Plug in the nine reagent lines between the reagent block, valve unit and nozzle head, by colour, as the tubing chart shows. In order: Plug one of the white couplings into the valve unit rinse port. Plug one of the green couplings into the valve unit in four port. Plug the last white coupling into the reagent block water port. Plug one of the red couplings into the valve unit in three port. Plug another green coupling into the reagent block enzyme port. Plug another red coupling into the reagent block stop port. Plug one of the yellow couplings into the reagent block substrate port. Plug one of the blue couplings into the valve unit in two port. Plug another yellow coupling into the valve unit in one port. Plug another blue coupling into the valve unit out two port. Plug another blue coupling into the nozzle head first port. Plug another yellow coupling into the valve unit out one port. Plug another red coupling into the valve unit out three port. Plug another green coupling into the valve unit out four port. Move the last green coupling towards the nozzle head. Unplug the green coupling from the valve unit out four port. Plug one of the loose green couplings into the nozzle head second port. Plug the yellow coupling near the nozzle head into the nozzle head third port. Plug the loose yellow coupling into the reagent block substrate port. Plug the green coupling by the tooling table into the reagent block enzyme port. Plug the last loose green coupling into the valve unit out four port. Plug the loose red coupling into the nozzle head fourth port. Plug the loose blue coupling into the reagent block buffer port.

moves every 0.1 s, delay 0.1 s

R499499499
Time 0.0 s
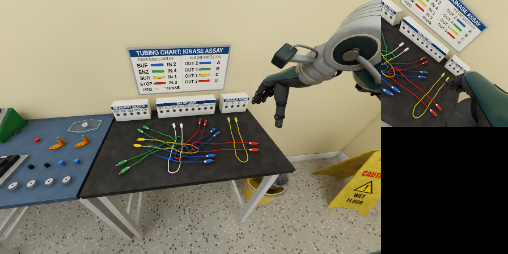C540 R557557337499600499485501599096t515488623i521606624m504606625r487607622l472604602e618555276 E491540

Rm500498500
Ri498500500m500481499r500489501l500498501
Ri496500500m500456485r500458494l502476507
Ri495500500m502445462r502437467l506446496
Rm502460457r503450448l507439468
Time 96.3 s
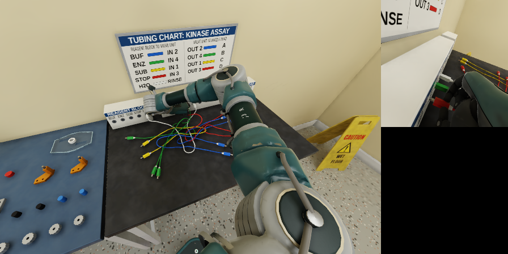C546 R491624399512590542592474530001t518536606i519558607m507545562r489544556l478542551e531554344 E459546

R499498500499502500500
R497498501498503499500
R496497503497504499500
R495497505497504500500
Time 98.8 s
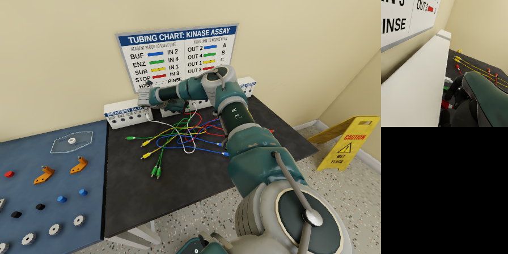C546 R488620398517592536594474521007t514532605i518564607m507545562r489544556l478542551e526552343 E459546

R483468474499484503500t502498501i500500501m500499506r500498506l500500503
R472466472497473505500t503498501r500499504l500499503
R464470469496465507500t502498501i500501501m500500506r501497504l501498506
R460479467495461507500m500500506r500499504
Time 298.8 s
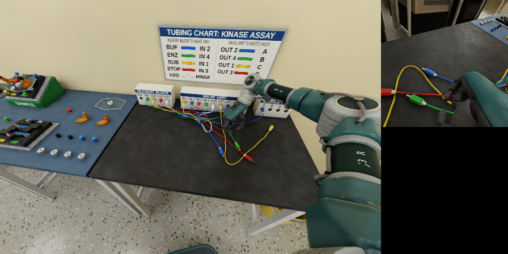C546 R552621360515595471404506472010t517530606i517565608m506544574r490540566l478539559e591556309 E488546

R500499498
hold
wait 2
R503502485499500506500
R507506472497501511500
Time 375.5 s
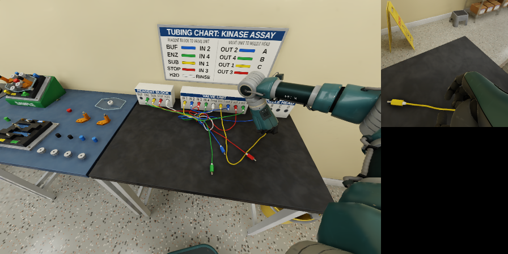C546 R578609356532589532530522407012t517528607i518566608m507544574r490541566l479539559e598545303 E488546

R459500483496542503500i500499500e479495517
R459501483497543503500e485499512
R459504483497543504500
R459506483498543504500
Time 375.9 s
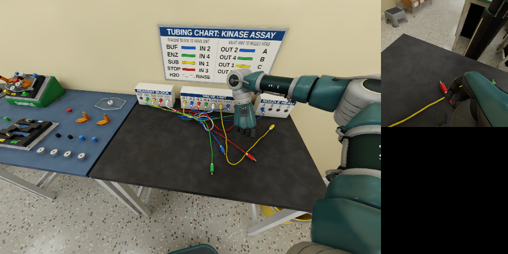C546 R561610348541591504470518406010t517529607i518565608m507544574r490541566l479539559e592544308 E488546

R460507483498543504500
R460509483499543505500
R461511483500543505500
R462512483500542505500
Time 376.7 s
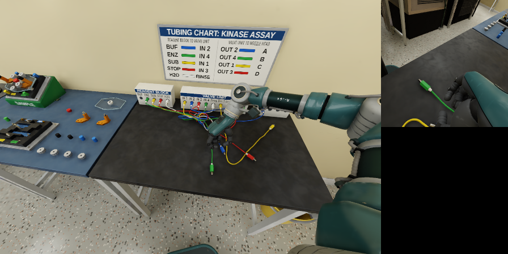C546 R529619334511594469401509491010t517529607i518565608m507544574r490541566l479539559e603551299 E488546

R488505495501514503500
R495502497
hold
hold
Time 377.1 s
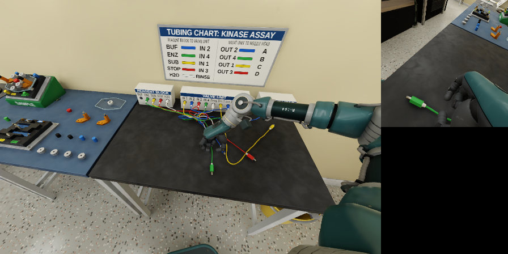C546 R524621332503595468400506508010t517529607i518565608m507544574r490541566l479539559e605551297 E488546

R499503489
R499508479500501499500
R499513472
R498515472501501500500
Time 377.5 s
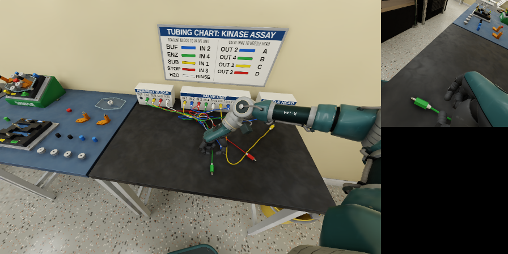C546 R524624327504595468401507509010t517529607i518565608m507544574r490541566l479539559e608552294 E488546

R499517481
R499517492
R499514498
R499510499
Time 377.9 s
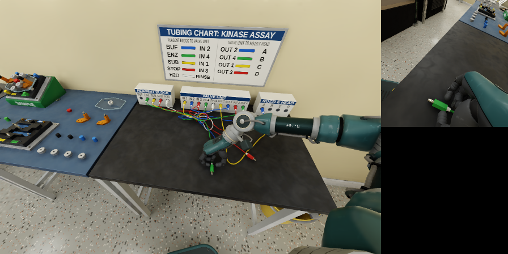C546 R524631321503595469401507509010t517529607i518565608m507544574r490541566l479539559e608555293 E488546

R499505499
hold
R500501499
hold
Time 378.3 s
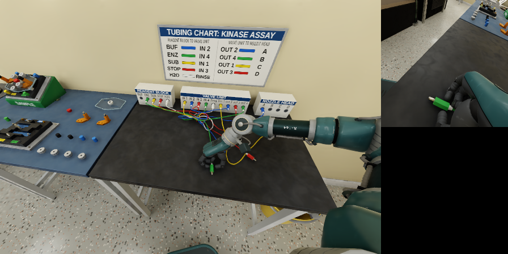C546 R524632321503595469401506509010t517529607i518564607m507544574r490541566l479539559e608555294 E488546

Rt500502500i500498501
Rt500504500i500496501
R500502499t500504500i500495501
Rt500504500i500495500
Ri501495500
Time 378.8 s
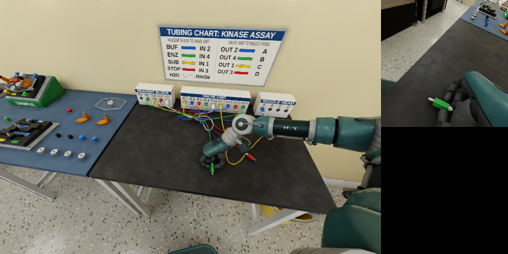C546 R524633321503595469401506509004t518532607i518559608m507544574r490541566l479539559e608555294 E488546

Rt500502498i500497498
Rt501510493i502490494m500500498r500500498l500500498
Rt502518489i503485490m500500497r500500497
Rm500500497l501500497
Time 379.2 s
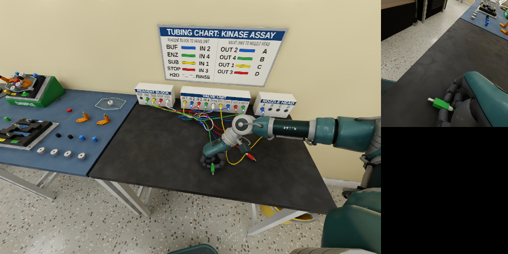C546 R524633321503595469401506509001t518534605i519557606m507544572r490541564l479539558e608555293 E488546

Rt502514493i502487494m500500497r500500497
Rt502516492i502485493m500500497r500500497l501501498
Rt502518490i502483491m500500497l500500498
Rt503519489i502483489m500500497r500500497l500500498
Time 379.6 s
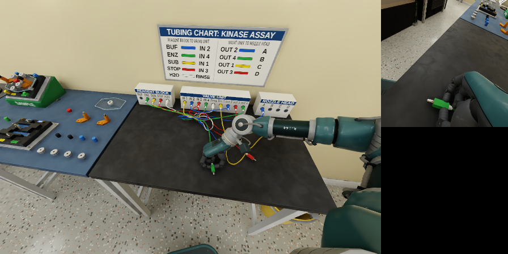C546 R524633321503595469401506509000t517535605i520557607m507544568r491541561l479540555e608555294 E488546

Rm500500497l500500498
Rm500500497r499501497l500501498
R500500500m500500497l500501498
R500494499
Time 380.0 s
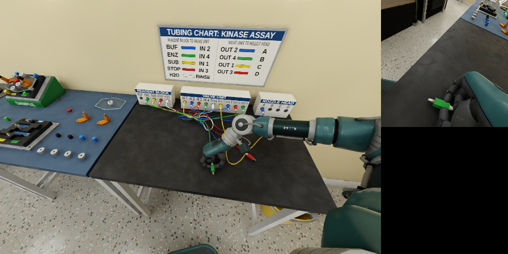C546 R524633321503595469401506509000t517535605i519557607m507544564r490541558l479540552e608555294 E488546

R500486500500499499500m500501498r500501498l500501499
R504476502500494499500t503515492i503486492l500501499
R511470505499487499500t502510495i502490495m500501498r500501498l500501499
R523470510499476497500t502508496i501492496m500501499r500501499l500501499e494488507
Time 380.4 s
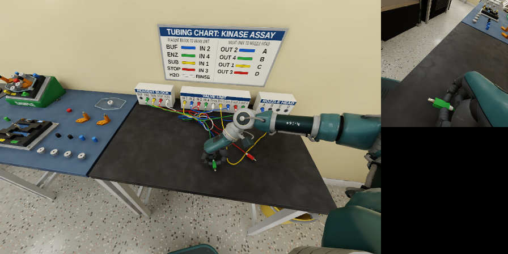C546 R527624322507595469400507500001t517535606i519557607m507545562r490542556l478541551e609553293 E488546

R532472515499466496500t502511494i502490494
R537474518499460496500t502513493i502488493m500500501r500501500
R538477518499459496500t502515491i503486491
R539480518499458495500t503517490i502484490
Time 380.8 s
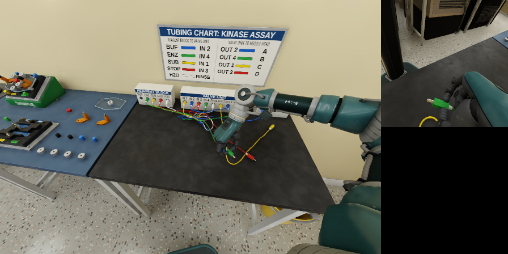C546 R542613329526594478415512449001t517535606i523556607m507545562r490543556l478542550e603548299 E488546

R539483517500458495500t504519488i499483488
R539486517501458495500i502483489e488489510
R539488517502458495500t504519489
R539491517503458495500
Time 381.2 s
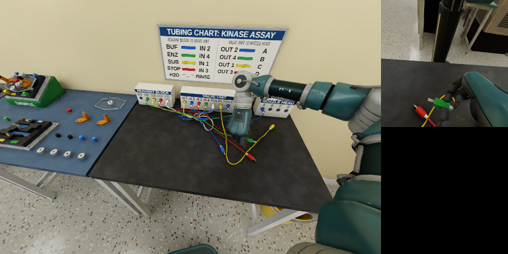C546 R560607338539592500460517410001t517535605i519557607m507545562r490543556l478542550e599544302 E488546

R540494517503459496500
R541496517503459496500
R541498517503458497500
R542501516504458498500e520499477
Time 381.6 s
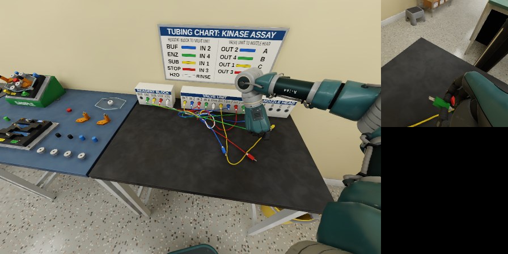C546 R577605347534590527518522404001t519535605i519556607m507545562r490543556l478542550e604544298 E488546

R544504515504459498500
R545507515504459499500
R547509515504459500500
R548512513504461500500
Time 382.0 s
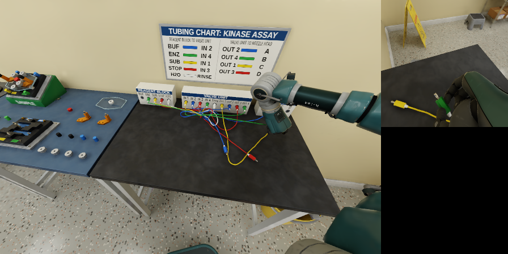C546 R593608356510588546568527432003t522532608i519555607m507545562r490543556l478542550e615547284 E488546

R546514513504463500500t498522485l500500501
R537516518504465502500t499517489i503487492
R525517526503469501500t499516491
R511513527502481500500t496499503i499501504m500498512r500497510l501497509
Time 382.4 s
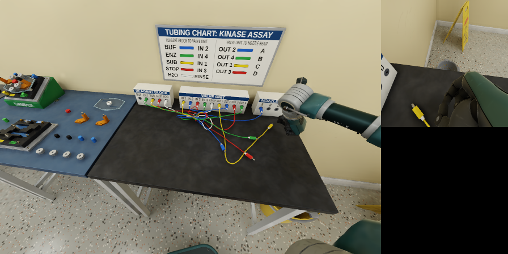C546 R606615365485586549591531474000t521541604i520550605m507545562r490543556l478542551e619553273 E488546

R502506516t496502502
Rt497503499i500498500m499500508l501498506
Rt501513491i503488492m500501499r500501500l500500499
R500499498501500500500t502513491m500500497r500500497l501500497
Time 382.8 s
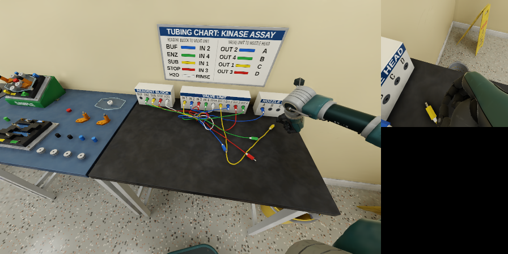C546 R608617369482586548593531479000t518541606i519551607m506544572r490540565l479539559e619553274 E488546

Rt501508496i502493496m500500497r500500497l501501497
R499499499t500503498i501497499m500500498r500500498
R492494498499506499500t500501498i501500499l500500499
R483488496498515498500t499494501i499507500m500500502r500500502l500500502
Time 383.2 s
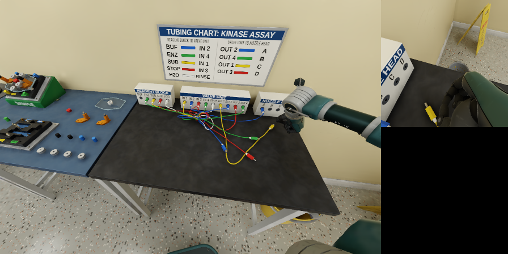C546 R607616368484586549592531476000t518540606i520551607m507544569r490541562l479540556e619552275 E488546

R470484495496525497500t499489500i498514500m500500504l500499503
R461483493494534496500t499488502i498513501m500500505r500500503
R456486492493540496500t500492501m500500502r500500502l500500502
R454492492492542497500t500498499m500500501r500500502e458487552
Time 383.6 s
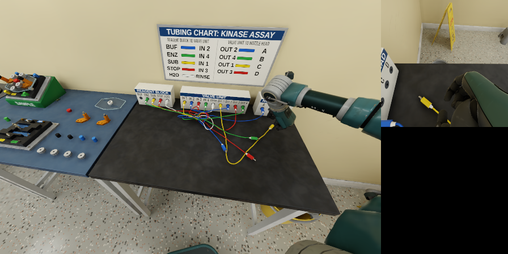C546 R593610366510589544573523436011t517528607i518565608m507543574r490540565l479539559e609547292 E488546

R454501492491543499500t500500499l500500501e455493548
R454508492491543500500e455500542
R455516491492542501500i500499500e457505536
R458521492493540502500t500501500
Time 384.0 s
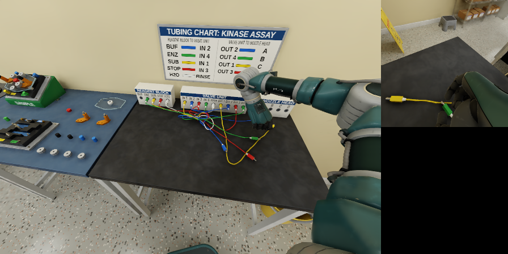C546 R575613362531593519522513403011t517528606i518566608m507543574r490540566l479539560e590545309 E488546

R466522494494533503500
R475519495496524503500
R485512496498514502500
hold
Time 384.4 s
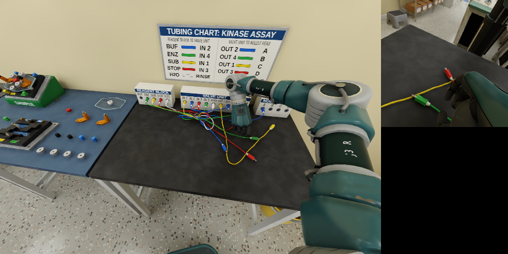C546 R564621359532595501485506401010t517529606i518565608m507543574r490540566l479539560e582551315 E488546

hold
hold
R509503497500500501500
R519508495500501501500
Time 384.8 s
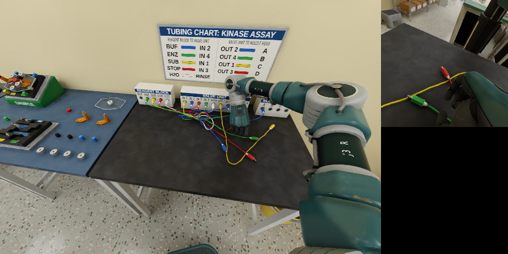C546 R566621359532595501485506401010t517529606i518565608m507543574r490540566l479539560e583552315 E488546

R526513493
R525515494501501500500
R516516496
R506516497
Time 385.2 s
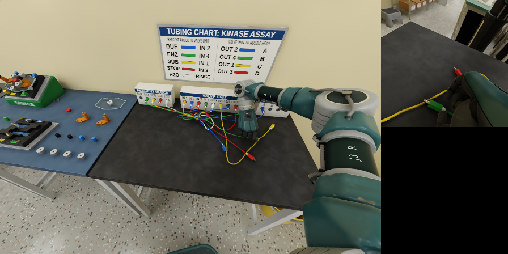C546 R575628357531595501483507402010t517529606i518565608m507543574r490540566l479539560e588554312 E488546

R500514498
R499510499
R499505499500500500500
hold
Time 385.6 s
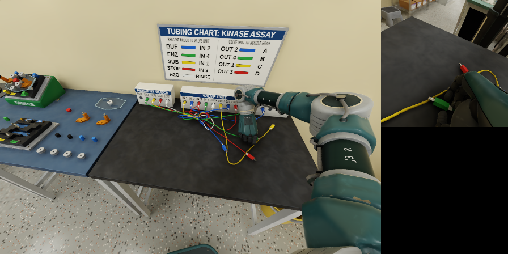C546 R575632357531595501483506402010t517529606i518564607m507543574r490540566l479539560e587556313 E488546

hold
hold
Rt500502500i499498501
Rt500504500i500496501
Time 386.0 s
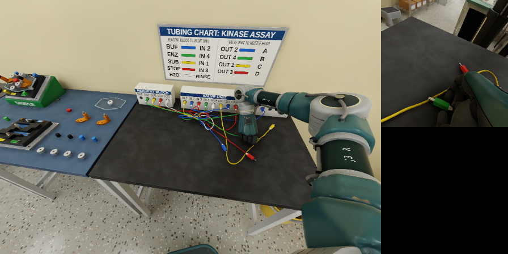C546 R575632357531595501483506402009t517530606i518564607m507543574r490540566l479539560e587557313 E488546

Rt500504500i500496501
Rt500503500i500496501
Rt500502500i500496501
Rt500501498i500497499
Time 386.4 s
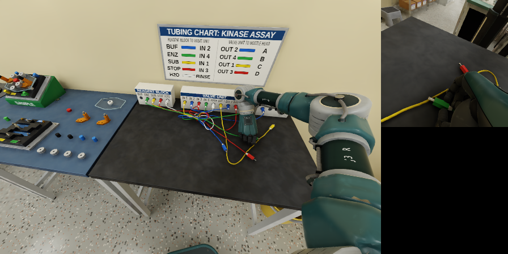C546 R575632357531595501483506402003t517533607i518560607m507543574r490540566l479539560e587557313 E488546

R500502500t501509494i502491495m500500497r500500497l500500498
Rt502517490i503485490l501500497
Rt503518490i504484491m500500497r500500497
Rt503519490i503483491m500500497r500500497l501501497
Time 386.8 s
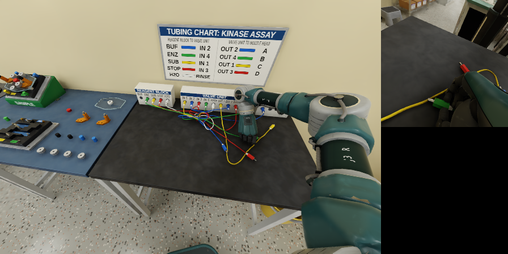C546 R575632357531595501483506402001t517535605i519557605m507543571r490540563l479539557e587557313 E488546

Rm500500497r500500497
Rm500500497r500500497l500500498
Rt503519489m500500497r500500497l500500498
hold
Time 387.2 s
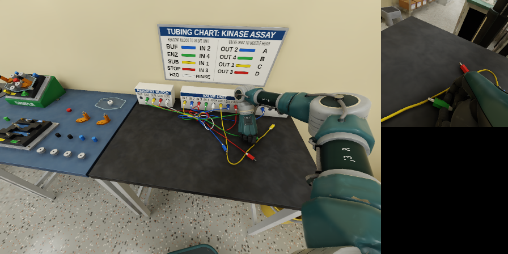C546 R576632357531595501483506402000t518535605i519557606m507544567r490540560l479540554e587557313 E488546

Rm500500497r500501497l500501498
hold
hold
Rm500501498r499501499l500501499
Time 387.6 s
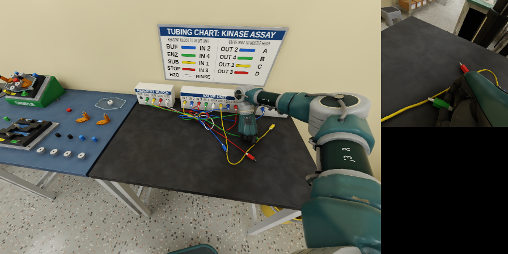C546 R575632357531595501483506402000t518535605i519557606m507544564r491541557l479541552e587557313 E488546

hold
hold
Rr500501499
hold
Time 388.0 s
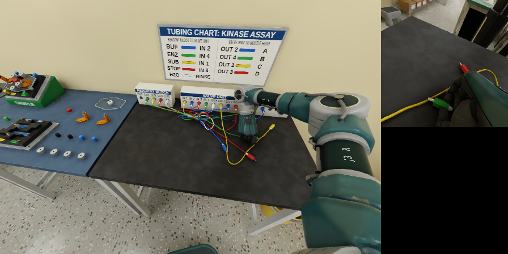C546 R575632357531595501483506402001t518535605i519557606m507545563r490542556l478541551e587557313 E488546

R497500499
R492498499
R486497501
R481496502t502517490i503484491l500500499
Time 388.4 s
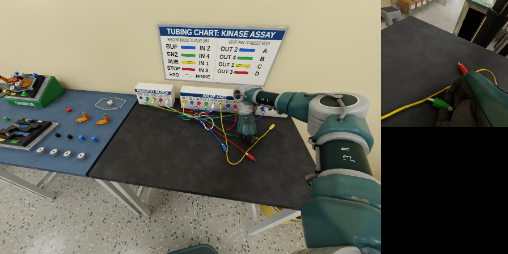C546 R573632358531595501483506402001t518535606i519557607m507545563r490542556l478541551e586556313 E488546

R481491502t501513493i502488493m500501499r500501499l500501499
R485481501500499500500t501509496i501492496l500501499
R497471499502491499500t502508496i499493496e503483498
R514464495504479498500e517475488
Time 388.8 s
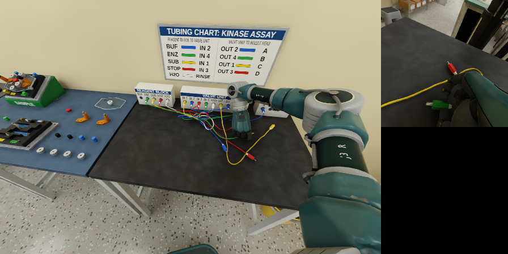C546 R568625359532595503488507401002t516534606i520557607m507546562r490543555l478542550e585553314 E488546

R527463493505468497500e527473479
R534468492506462497500
R535475492507459498500t502511494i501491495m500500501
R536482492508459499500i501492496
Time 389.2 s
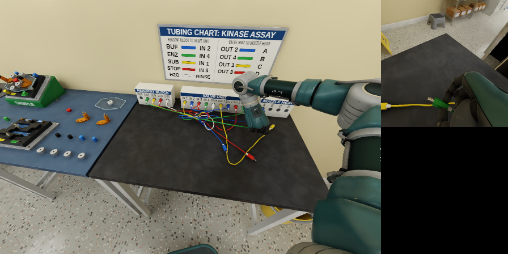C546 R580612357525592528540517410002t518534607i519557606m507546562r490543555l478543550e599543302 E488546

R538489492508459500500t501511494
R540495491507459501500t501514492i502490494
R541502491507461502500t501518489i502488493
R538509493507462503500t500515491i501489494r500500501l500499501
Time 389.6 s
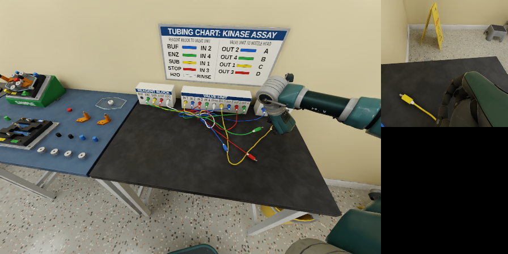C546 R595609355500588547583526450000t519541603i522552604m507546563r490543555l478543550e617549278 E488546

R528513506505468502500t501513493i500489494
R515513518503481501500t498498503i496500504m499498511r500497511l501497509
R504507515t500501503i499499503
R500502505t500500501i500500501m500499509
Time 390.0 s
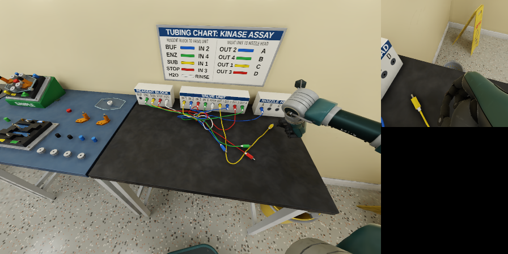C546 R602614360483586548593530479000t517540606i519552608m506543571r490540564l479539558e621554268 E488546

R500499499t502511494i502491494m500500501r500501500l501500500
Rt502512493i502490494m500500497r500500497l501500497
R499499498500500500500t501506497i501495498r500500497
Rt500501499i500499500m500500497r500500497l501500497
